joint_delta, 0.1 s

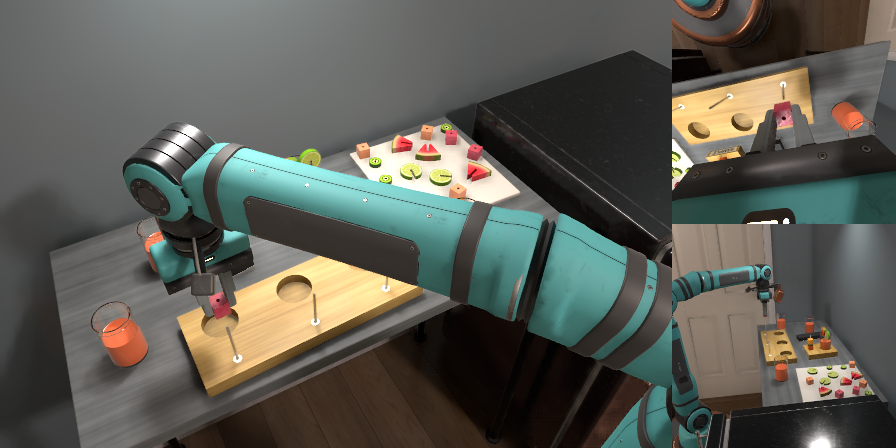R joints -48 -8 100 0 89 35, 403 377 1042, 0 0 -100, -22 98 0, 22. Base. Camera -83 330 1625, 69 -18 -70, -29 -96 -5

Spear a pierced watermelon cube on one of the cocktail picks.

R498497528500475484498 B500500500
